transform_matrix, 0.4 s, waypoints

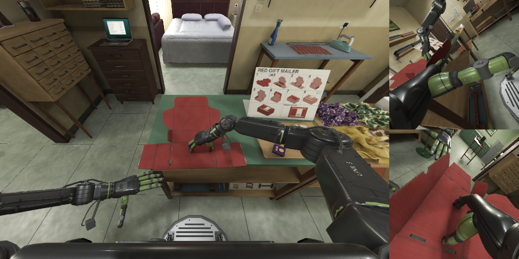R 465 -34 817, 1 2 -100, 2 100 2, 85, tips 14 -3 124, 24 97 125, 6 96 125, -9 40 66, -21 39 59. L 272 227 764, 14 -37 -92, -28 87 -39, 96, tips 122 -1 31, 27 -143 96, 4 -154 101, -18 -145 97, -38 -123 85. Base. Head 0 49. Camera 97 2 1400, 66 0 -75, 0 -100 0
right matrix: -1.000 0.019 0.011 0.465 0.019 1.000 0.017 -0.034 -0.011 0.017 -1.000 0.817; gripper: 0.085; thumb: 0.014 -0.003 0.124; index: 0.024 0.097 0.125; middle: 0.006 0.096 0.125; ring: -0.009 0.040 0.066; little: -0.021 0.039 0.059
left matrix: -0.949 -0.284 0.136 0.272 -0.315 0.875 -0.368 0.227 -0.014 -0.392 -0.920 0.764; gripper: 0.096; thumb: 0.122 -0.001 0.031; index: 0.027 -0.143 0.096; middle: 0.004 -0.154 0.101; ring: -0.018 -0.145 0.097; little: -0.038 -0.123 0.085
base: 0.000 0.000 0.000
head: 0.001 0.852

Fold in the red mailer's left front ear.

right matrix: -1.000 0.019 -0.001 0.462 0.019 1.000 0.013 -0.036 0.001 0.013 -1.000 0.806; gripper: 0.070; thumb: 0.017 0.007 0.126; index: 0.024 0.096 0.125; middle: 0.006 0.092 0.125; little: -0.021 0.039 0.060
left matrix: -0.960 -0.262 0.096 0.336 -0.279 0.919 -0.280 0.245 -0.015 -0.295 -0.955 0.807; thumb: 0.122 0.000 0.032; index: 0.027 -0.144 0.096; middle: 0.005 -0.156 0.098; ring: -0.017 -0.145 0.097; little: -0.039 -0.123 0.085
